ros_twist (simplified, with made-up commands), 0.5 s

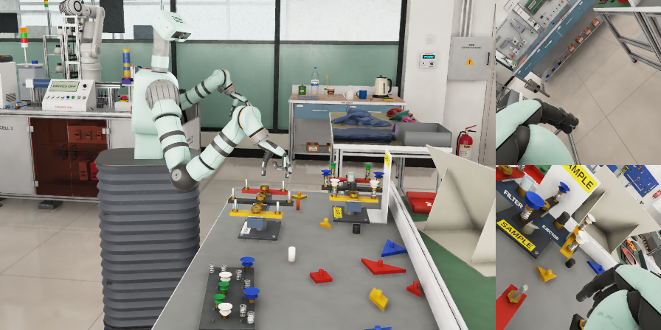R 398 -495 972, 0 0 -100, 90 -44 0, 45, tips 13 -2 104, 13 75 105, 5 36 63. L 400 411 1039, 0 0 -100, -98 17 0, 81, tips 13 10 103, 18 -89 104, 3 -90 105. Base. Camera 79 -2085 1382, 14 96 -23, 99 -14 1

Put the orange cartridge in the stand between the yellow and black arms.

right_twist: {linear: {x: 0.131, y: 0.168, z: -0.075}, angular: {x: 0.00, y: -0.01, z: -0.37}}
right_gripper: {position: 0.026}
right_thumb: {thumb_x: 0.000, thumb_y: 0.014, thumb_z: 0.000}
right_index: {index_x: 0.000, index_y: -0.011, index_z: 0.000}
right_middle: {middle_x: 0.000, middle_y: 0.000, middle_z: 0.000}
left_twist: {linear: {x: 0.001, y: 0.001, z: -0.001}, angular: {x: 0.00, y: 0.00, z: 0.00}}
left_gripper: {position: 0.081}
left_thumb: {thumb_x: 0.000, thumb_y: 0.000, thumb_z: 0.000}
left_index: {index_x: 0.000, index_y: 0.000, index_z: 0.000}
left_middle: {middle_x: 0.000, middle_y: 0.000, middle_z: 0.000}
cmd_vel: {linear: {x: 0.000, y: 0.000}, angular: {z: 0.000}}
